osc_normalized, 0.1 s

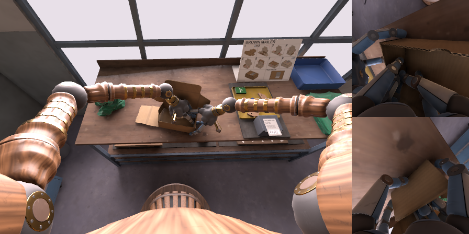R 600 -143 28, 15 55 -82, 20 80 57, 41, tips 0 -21 179, 92 4 181, 0 40 125, -92 5 181. L 607 -97 46, -10 -47 -87, -54 77 -35, 0, tips 0 -26 161, 33 -7 190, -1 -35 190, -37 -2 191. Base. Head -2 59. Camera 100 -3 910, 52 -2 -85, -3 -100 0

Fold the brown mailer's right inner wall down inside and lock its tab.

[-0.001, -0.004, 0.020, 0.000, 0.000, 0.000, 0.58, 0.000, 0.000, 0.000, 0.000, 0.000, 0.000, 0.000, 0.000, 0.000, 0.015, -0.004, 0.000, 0.000, 0.000, 0.000, 0.000, 0.000, 0.000, 1.00, 0.000, 0.000, 0.000, 0.000, 0.000, 0.000, 0.000, 0.000, 0.000, 0.009, 0.000, 0.001, 0.000, 0.000, 0.000, 0.000, 0.000]
